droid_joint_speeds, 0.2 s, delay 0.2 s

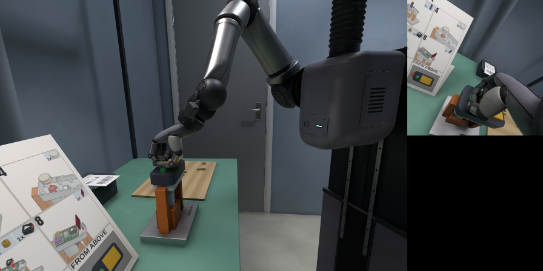R joints 147 2 29 119 78 38 -28, 497 -27 163, 19 25 -95, 80 -60 0, 0, tips 15 34 89, 16 46 90, 6 36 63, -8 34 56. Torso joints 808. Base. Camera 499 407 329, -22 -95 -21, -97 23 -4

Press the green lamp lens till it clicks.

[0.00, 0.00, 0.00, 0.00, 0.01, 0.00, -0.01, 0.95, 0.002, -0.019, 0.003, -0.006, 0.020, 0.005, 0.000, 0.000, 0.000, 0.000, 0.000, 0.000, 0.000, 0.000, 0.000, 0.00]
